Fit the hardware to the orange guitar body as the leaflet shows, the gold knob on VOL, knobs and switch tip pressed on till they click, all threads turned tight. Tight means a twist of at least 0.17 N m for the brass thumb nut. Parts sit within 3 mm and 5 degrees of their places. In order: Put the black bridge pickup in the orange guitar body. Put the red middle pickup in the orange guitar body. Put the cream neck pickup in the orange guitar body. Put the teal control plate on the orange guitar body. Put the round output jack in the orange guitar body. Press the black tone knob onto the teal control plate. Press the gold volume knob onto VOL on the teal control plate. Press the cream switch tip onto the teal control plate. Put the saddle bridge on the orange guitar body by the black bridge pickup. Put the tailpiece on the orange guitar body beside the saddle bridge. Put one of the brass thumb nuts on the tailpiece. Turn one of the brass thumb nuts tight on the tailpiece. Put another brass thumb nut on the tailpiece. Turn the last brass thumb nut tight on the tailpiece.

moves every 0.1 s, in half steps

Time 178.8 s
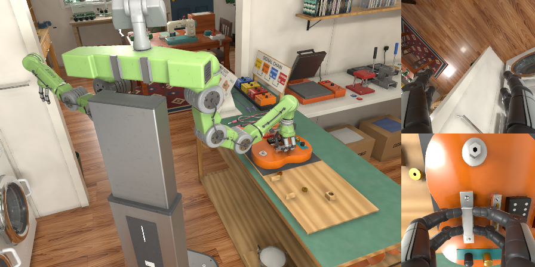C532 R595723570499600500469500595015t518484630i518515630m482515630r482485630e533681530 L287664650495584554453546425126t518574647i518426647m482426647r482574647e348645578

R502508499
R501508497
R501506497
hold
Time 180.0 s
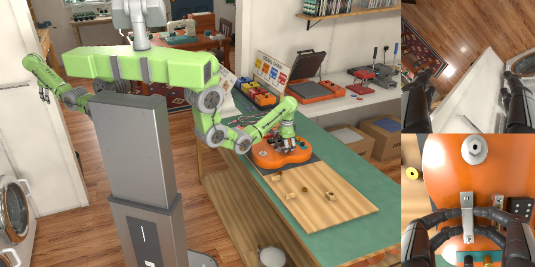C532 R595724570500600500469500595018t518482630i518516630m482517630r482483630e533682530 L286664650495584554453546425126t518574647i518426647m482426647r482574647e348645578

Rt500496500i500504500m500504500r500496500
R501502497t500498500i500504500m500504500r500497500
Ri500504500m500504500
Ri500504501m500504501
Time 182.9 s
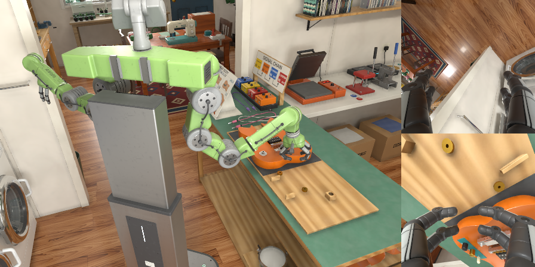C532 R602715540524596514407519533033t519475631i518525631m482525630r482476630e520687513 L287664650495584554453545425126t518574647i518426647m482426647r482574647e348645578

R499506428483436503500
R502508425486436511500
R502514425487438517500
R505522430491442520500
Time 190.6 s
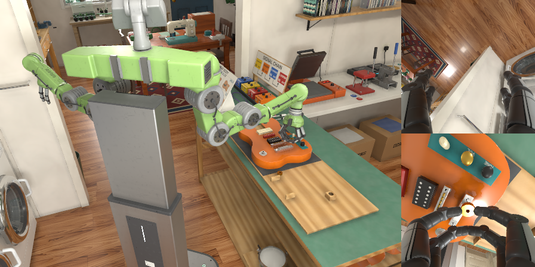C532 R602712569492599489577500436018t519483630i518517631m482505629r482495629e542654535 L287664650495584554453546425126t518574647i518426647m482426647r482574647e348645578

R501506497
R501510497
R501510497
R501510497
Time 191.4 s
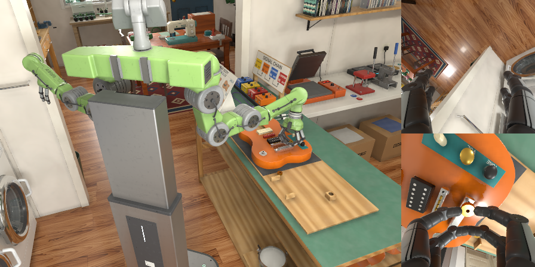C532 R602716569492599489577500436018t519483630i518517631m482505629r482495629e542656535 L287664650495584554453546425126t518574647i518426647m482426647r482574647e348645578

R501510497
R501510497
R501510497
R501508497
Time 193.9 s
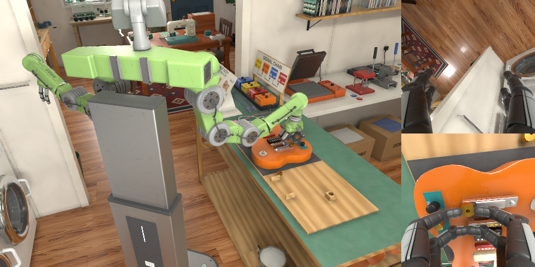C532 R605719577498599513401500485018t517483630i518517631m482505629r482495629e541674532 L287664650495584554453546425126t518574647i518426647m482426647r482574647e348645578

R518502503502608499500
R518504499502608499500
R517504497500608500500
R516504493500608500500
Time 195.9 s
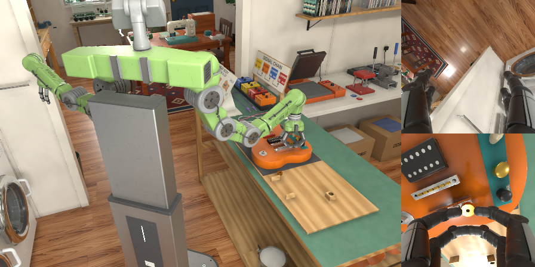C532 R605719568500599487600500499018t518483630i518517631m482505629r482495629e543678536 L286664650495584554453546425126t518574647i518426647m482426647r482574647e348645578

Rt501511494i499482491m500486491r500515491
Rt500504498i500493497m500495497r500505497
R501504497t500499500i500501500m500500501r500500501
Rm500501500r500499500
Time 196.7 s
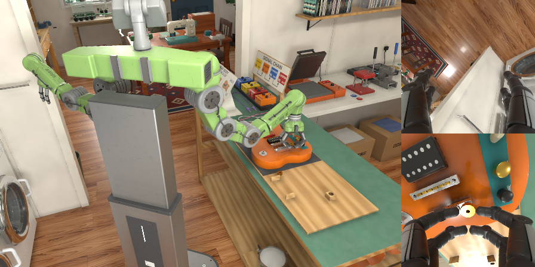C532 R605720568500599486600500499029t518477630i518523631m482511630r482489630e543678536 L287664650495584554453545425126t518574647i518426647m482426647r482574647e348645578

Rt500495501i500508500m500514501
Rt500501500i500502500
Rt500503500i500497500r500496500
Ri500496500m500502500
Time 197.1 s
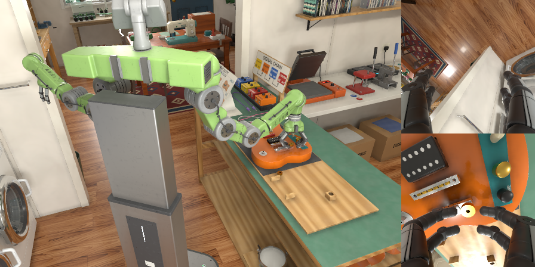C532 R605719568500599486600500499034t518476631i518526631m482523631r482477631e543678536 L287664650495584554453546425126t518574647i518426647m482426647r482574647e348645578

R501498497500498500500
R503496498500488500500
R506492499500472500500
R507492500500448500500
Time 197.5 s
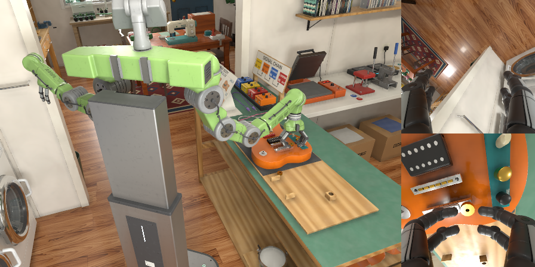C532 R606718568502599486599500515032t518476631i518524631m482524631r482476631e543678536 L287664650495584554453545425126t518574647i518426647m482426647r482574647e348645578

R510496501500428500500
R512498504500408500500
R514498508500394500500
R512500509500388500500
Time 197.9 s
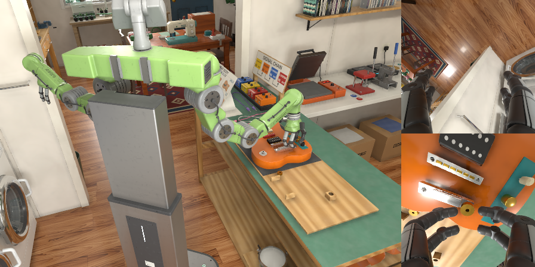C532 R609718570511599491564500577032t518476631i518524631m482524631r482476631e541678535 L287664650495584554453546425126t518574647i518426647m482426647r482574647e348645578

R511500510500386500500
R507500512500386500500
R504498514500388500500
R498500513500388500500
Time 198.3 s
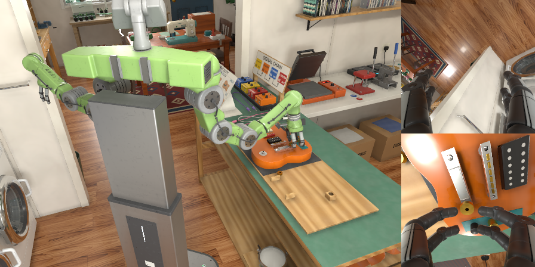C532 R610718574514599502484501599032t518476631i518524631m482524631r482476631e539679534 L287664650495584554453546425126t518574647i518426647m482426647r482574647e348645578

R496500512500386500500
R493500511501386502500
R490500511501386502500
R488500507500386500500
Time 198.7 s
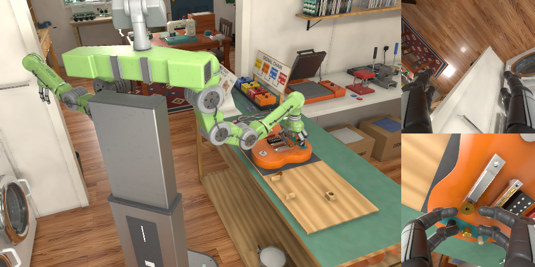C532 R608718577507599512415500552032t518476631i518524631m482524631r482476631e540678532 L287664650495584554453546425126t518574647i518426647m482426647r482574647e348645578

R486500504500386500500
R486500499501386502500
R485498498501386502500
R484498493500388500500
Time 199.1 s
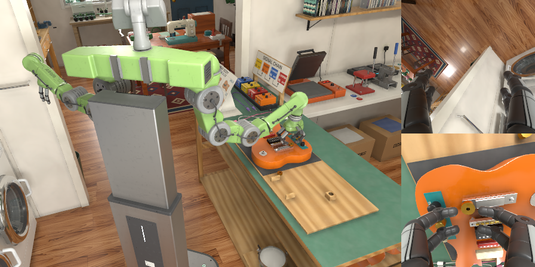C532 R604718578496599513405500469032t518476631i518524631m482524631r482476631e541674532 L287664650495584554453546425126t518574647i518426647m482426647r482574647e348645578

R487500489502386499500
R488500488501386502500
R492498486500386500500
R494498482500386500500
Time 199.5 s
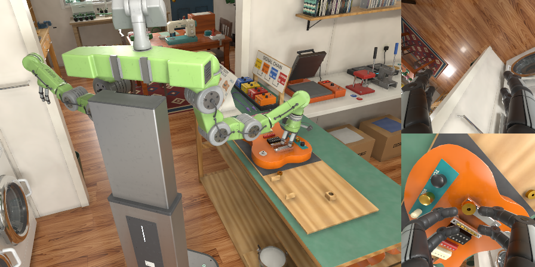C532 R601718575487599505462500408032t518476631i518524631m482524631r482476631e543667533 L287664650495584554453546425126t518574647i518426647m482426647r482574647e348645578

R496500481500386500500
R500500481500386500500
R503500482500388500500
R505500485501400502500
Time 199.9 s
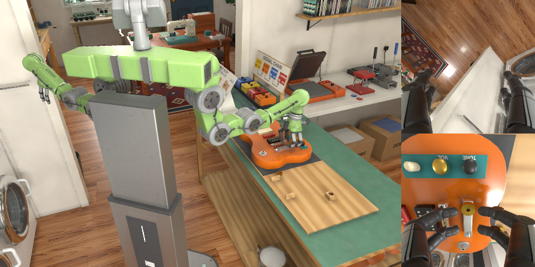C532 R601718571487599494543500410032t518476631i518524631m482524631r482476631e544661535 L287664650495584554453546425126t518574647i518426647m482426647r482574647e348645578

R506502487500416500500
R507502491500436500500
R505504492500456500500
R504504495500474500500e498486501 Le500502500
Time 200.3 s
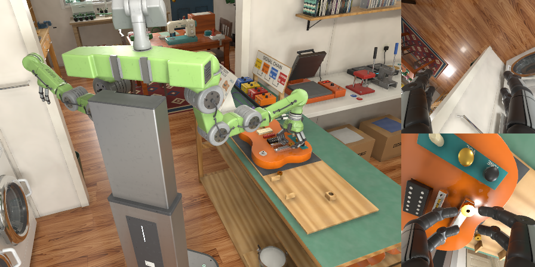C532 R602719569491599489577500437032t518476631i518524631m482524631r482476631e543658535 L287664650495584554453546425126t518574647i518426647m482426647r482574647e348645578

R502506496500486500500
R502502496500494500500
hold
hold
hold
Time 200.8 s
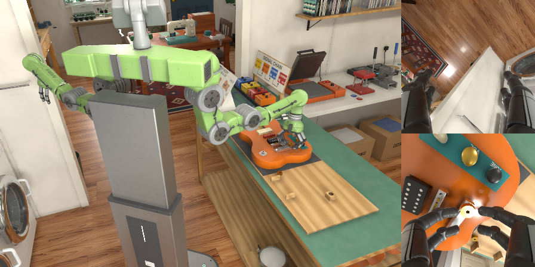C532 R603719569491599488580500440032t518476631i518524631m482524631r482476631e543657535 L287664650495584554453546425126t518574647i518426647m482426647r482574647e348646578

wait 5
Rt500505500i500495500m500495500r500505500
hold
Ri500495500m500495500r500505500
Rt500502500i500495500m500495500r500505500
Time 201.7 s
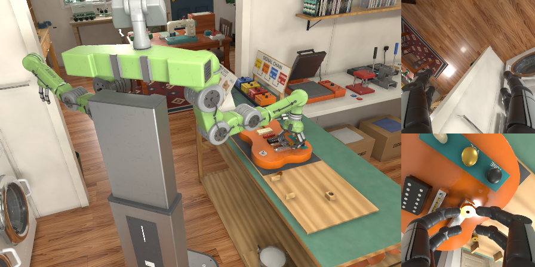C532 R603719569491599488580500440023t518481631i518520631m482519631r482481631e543657535 L287664650495584554453546425126t518574647i518426647m482426647r482574647e348645578

Rt500497500i500495500m500495500r500505500
Ri500500499m500495500r500505500
Rm500495500r500505500
Rm500495500r500505500
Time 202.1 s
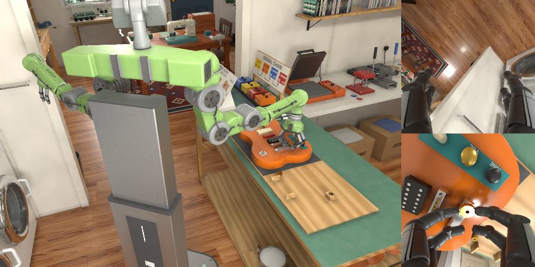C532 R603719569491599488580500440025t518478631i518519631m482513631r482487631e543657535 L287664650495584554453546425126t518574647i518426647m482426647r482574647e348645578

Rm500495500r500505500
Rm500495500r500505500
Rm500495500r500505500
Rm500495500r500505500
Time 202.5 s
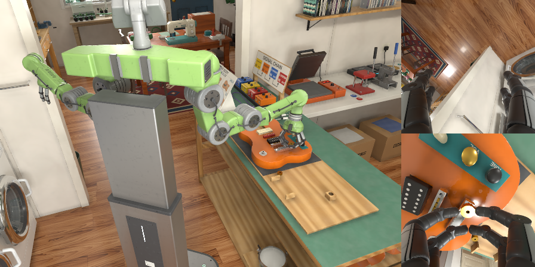C532 R603719569491599488580500440026t518478631i518519630m482508631r482492631e543657535 L287664650495584554453546425126t518574647i518426647m482426647r482574647e348645578

Rt500509497i500492497m500494496r500507495
Rt500515494i500483492m500486489r500514489
Rt500517492i500479488m500481485r500520485
Ri500479488r500519486
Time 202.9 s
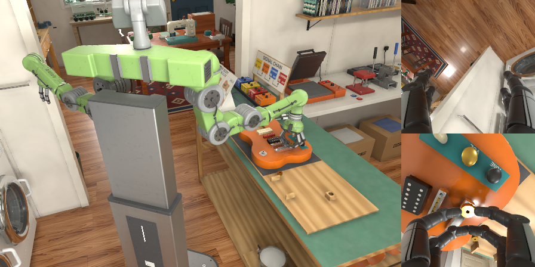C532 R603719569491599488580500440019t518483630i518518630m482506630r482494630e543657535 L287664650495584554453546425126t518574647i518426647m482426647r482574647e348645578

R501500497500506500500t500515492i500478487m500480486r500520486
R499500498500520500500
R496500500500540500500
R495502503500560500500
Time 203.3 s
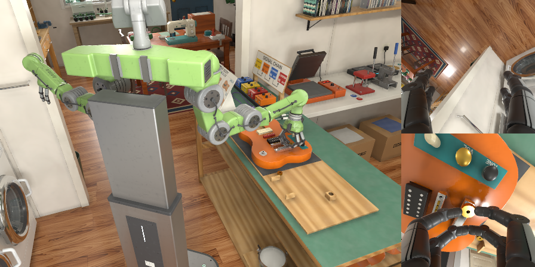C532 R602719570490599490569500428019t518483630i518518631m482506630r482495630e543657535 L287664650495584554453545425126t518574647i518426647m482426647r482574647e348645578

R494502506502582499500
R493502509502598499500
R497502511500606500500
R498502513501610502500
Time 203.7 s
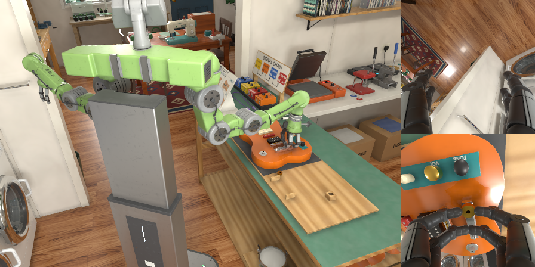C532 R601719573487599499507500400019t518483630i518518630m482506630r482495630e543662534 L287664650495584554453546425126t518574647i518426647m482426647r482574647e348645578

R503502512501610502500
R504502511500610500500
R508502509500610500500
R511502510501610502500
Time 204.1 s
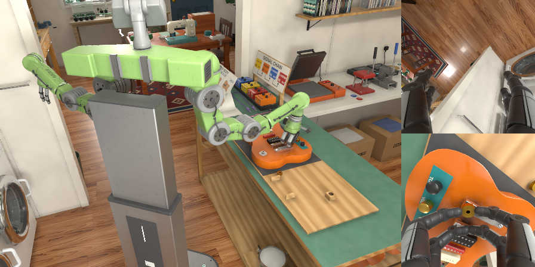C532 R602719576490599509431500428019t518483630i518518630m482506630r482495630e542669532 L287664650495584554453546425126t518574647i518426647m482426647r482574647e348645578

R513502506500610500500
R514502503500610500500
R514502501500610500500
R515502498500610500500
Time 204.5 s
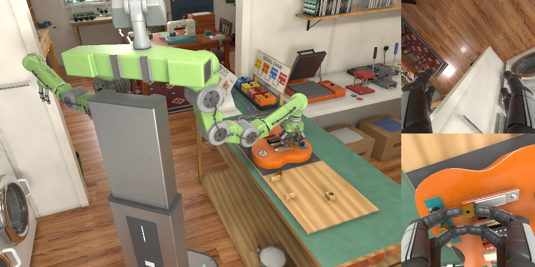C532 R606719577500599513400500502019t518483630i518518630m482506630r482495630e540675531 L287664650495584554453546425126t518574647i518426647m482426647r482574647e348645578

R516502495502610499500
R515502494502610499500
R513502490500610500500
R512502488500610500500
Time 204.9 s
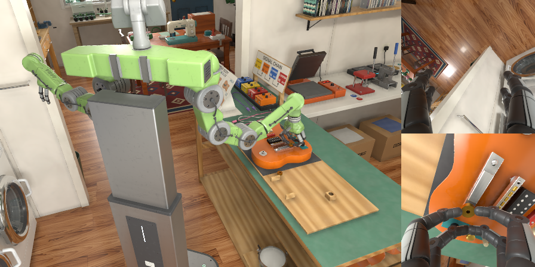C532 R609719576510599509434500575019t518483630i518518630m482506630r482495630e539678532 L286664650495584554453546425126t518574647i518426647m482426647r482574647e348645578

R508502486500610500500
R507502484500610500500
R504502484500610500500
R501502483499610498500
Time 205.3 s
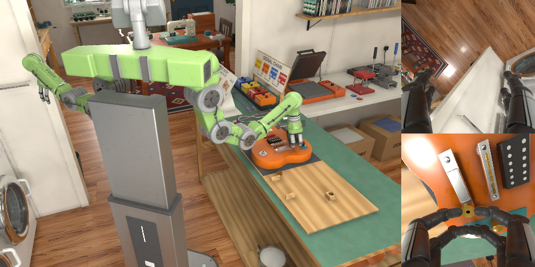C532 R610719572514599499511500599019t518483630i518518630m482506630r482495630e539679533 L286664650495584554453546425126t518574647i518426647m482426647r482574647e348645578

R498502485499610498500
R495502484500610500500
R492502486500610500500i499477486
R491502489498610501500
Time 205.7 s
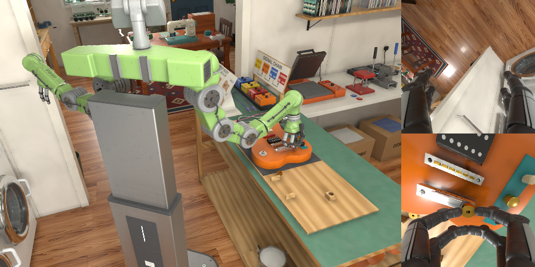C532 R608719569509599489581499559019t518483630i518518630m482506630r482495630e541678535 L286664650495584554453546425126t518574647i518426647m482426647r482574647e348646578

R490502492498600501500
R491502493500582500500
R494502494500556500500
R500502496500526500500
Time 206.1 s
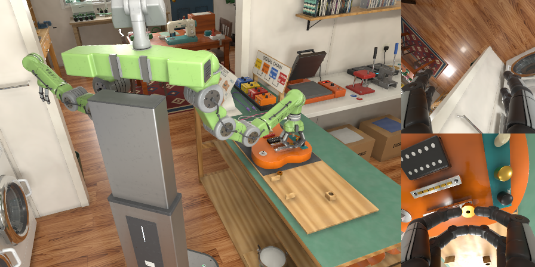C532 R605719569500599486600500502019t518483630i518518630m482506630r482495630e543677536 L286664650495584554453546425126t518574647i518426647m482426647r482574647e348646578

hold
hold
hold
Rt501507496i499487494m500489493r500511493
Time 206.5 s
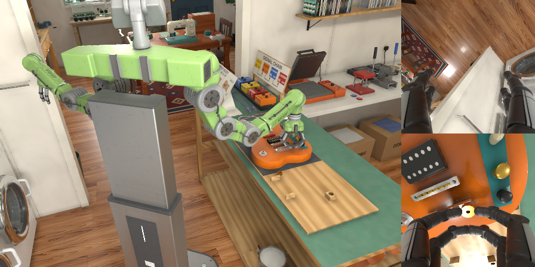C532 R605719569500599486600500498019t518483630i518518630m482506630r482495630e543677536 L286664650495584554453546425126t518574647i518426647m482426647r482574647e348645578

Rt500501500i500499500m500499500r500501500
Rt500499500i500501500m500501500r500499500
Rt500498500i500502500m500502500r500498500
Rt500498500i500502500m500502500r500498500
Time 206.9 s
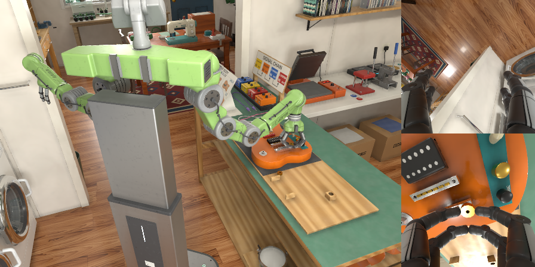C532 R605720568500599486600500499023t518481631i518519631m482508631r482493631e543677536 L287664650495584554453546425126t518574647i518426647m482426647r482574647e348646578

Rt500498500i500503500m500502500r500498500
Rt500493500i500508500m500512500r500488500
Rt500490501i500508500m500515500r500484500
Rt500495501i500504500
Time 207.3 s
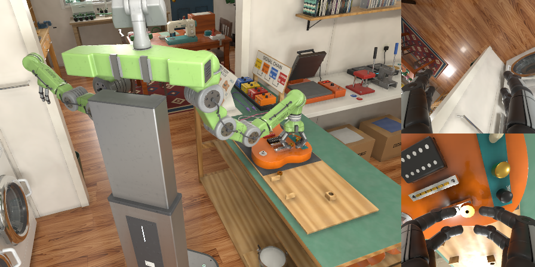C532 R606720568500599486600500499038t518472631i518527631m482520631r482481631e543677536 L287664650495584554453546425126t518574647i518426647m482426647r482574647e348645578

Rt500501500i500500499
Rt500504499i500497500m500503500
hold
hold
hold
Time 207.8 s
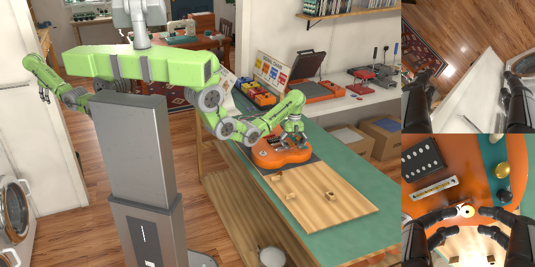C532 R606720568500599486600500499033t518476631i518524631m482524631r482476631e543677536 L287664650495584554453546425126t518574647i518426647m482426647r482574647e348645578

R501496497500492500500
R503494498500480500500
R506492499500460500500
R509494499500438500500
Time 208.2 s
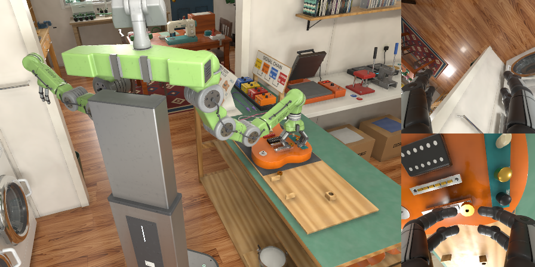C532 R606719568502599486599500515032t518476631i518524631m482524631r482476631e543677536 L287664650495584554453546425126t518574647i518426647m482426647r482574647e348645578

R510496501500418500500
R512498504500400500500
R513500506500390500500
R511500510500388500500
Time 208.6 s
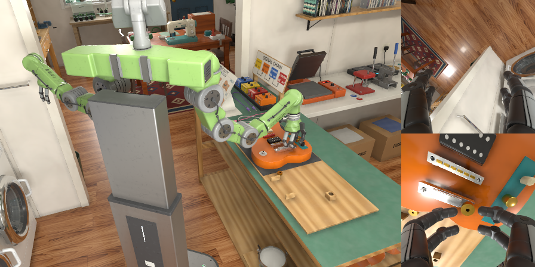C532 R609718570511599491564500577032t518476631i518524631m482524631r482476631e540678535 L287664650495584554453546425126t518574647i518426647m482426647r482574647e348645578

R507500512500386500500
R505498513500386500500
R501500513500388500500
R499500514500388500500
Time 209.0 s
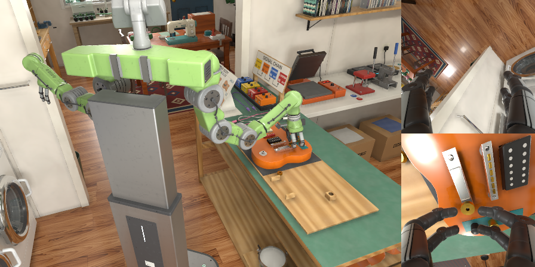C532 R610718574514599502484500599032t518476631i518524631m482524631r482476631e539679533 L287664650495584554453546425126t518574647i518426647m482426647r482574647e348645578

R496500512501386502500
R492500510501386502500
R490500506500386500500
R487500505500386500500
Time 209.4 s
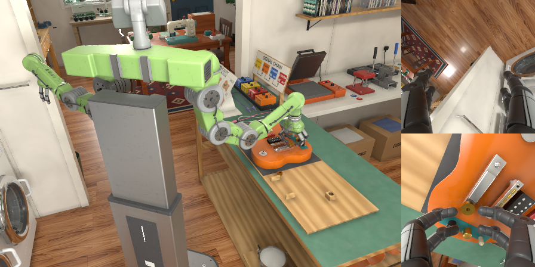C532 R608718577507599512415500552032t518476631i518524631m482524631r482476631e540677532 L287664650495584554453546425126t518574647i518426647m482426647r482574647e348645578

R485500502500386500500
R484500500500386500500
R485500495501386502500
R486498492501388502500
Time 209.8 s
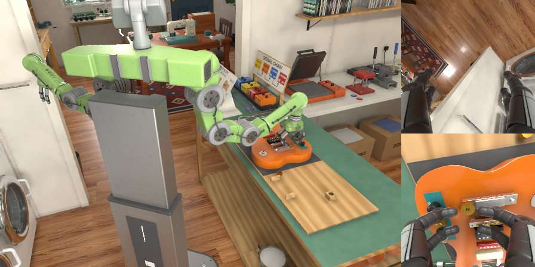C532 R604718577495599513405500469032t518476631i518524631m482524631r482476631e541673532 L287664650495584554453546425126t518574647i518426647m482426647r482574647e348645578

R488498488500388500500
R489500486500386500500
R491500485500386500500
R494498482501386502500
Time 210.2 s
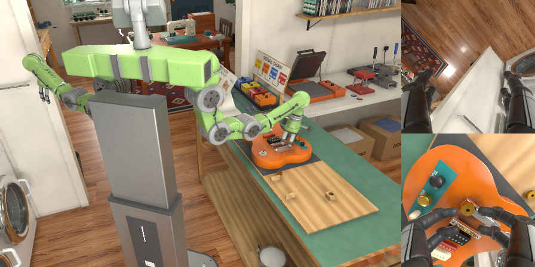C532 R601718575487599505461500408032t518476631i518524631m482524631r482476631e543666533 L287664650495584554453546425126t518574647i518426647m482426647r482574647e348645578

R499498482501386502500
R501498483500386500500
R504500484500394500500
R505502485500408500500
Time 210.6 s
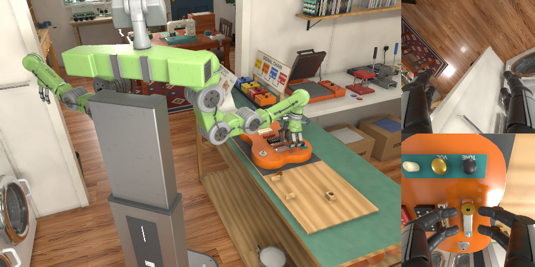C532 R601718571487599494543500410032t518476631i518524631m482524631r482476631e544660535 L287664650495584554453546425126t518574647i518426647m482426647r482574647e348645578

R507502489500426500500
R507504491500444500500
R506504494500464500500
R504506495500480500500
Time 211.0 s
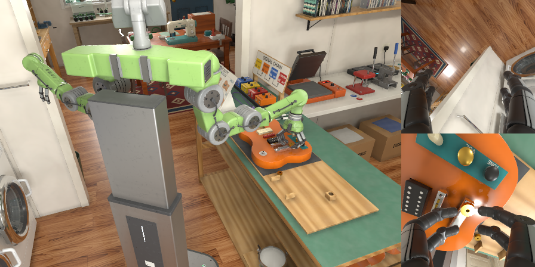C532 R603719569491599489577500437032t518476631i518524631m482524631r482476631e543658535 L287664650495584554453546425126t518574647i518426647m482426647r482574647e348645578

R502504496500490500500
hold
hold
Rt500503500i500497500m500497500r500503500
Rt500505500i500495500m500495500r500505500
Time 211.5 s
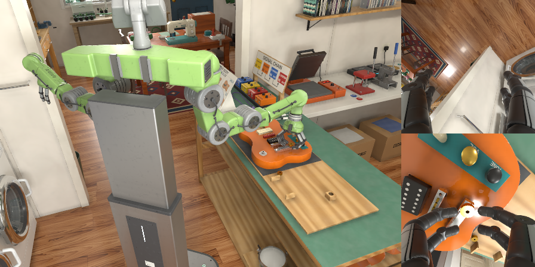C532 R603720569492599488580500440031t518476631i518523631m482524631r482476631e543658535 L287664650495584554453546425126t518574647i518426647m482426647r482574647e348645578

Ri500495500m500495500r500505500
Rt500503500i500495500m500495500r500505500
Rt501500500i500495500m500495500r500505500
Rt500497500i500499500m500495500r500505500
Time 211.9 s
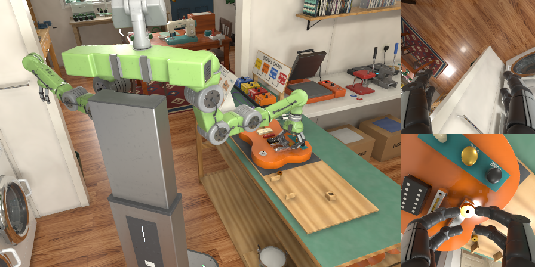C532 R603720569492599488580499440022t518480631i518518631m482517631r482483631e543658535 L287664650495584554453546425126t518574647i518426647m482426647r482574647e348645578

Rm500495500r500505500
Ri500501499m500495500r500505500
Rm500495500r500505500
Rm500495500r500505500
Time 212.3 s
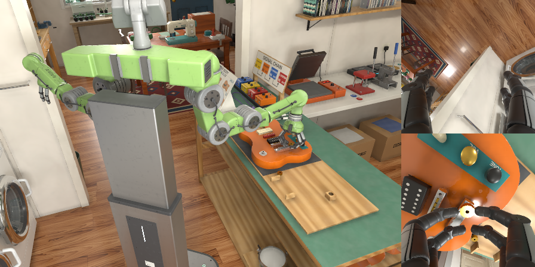C532 R603720569492599488580500440026t518477631i518519631m482511631r482489631e543658535 L287664650495584554453546425126t518574647i518426647m482426647r482574647e348645578

Rm500495500r500505500
Rm500495500r500505500
Rt500506499i500496499m500496498r500504498
Rt500512496i500487494m500489492r500511492
